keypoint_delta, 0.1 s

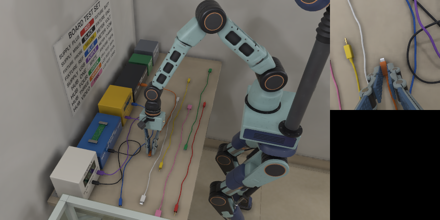R -61 1051 876, -6 97 -24, -96 0 26, 12. Base. Camera 1074, 0 68 73, 100 0 0

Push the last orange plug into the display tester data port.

R500480502488499503512499497 B500500500
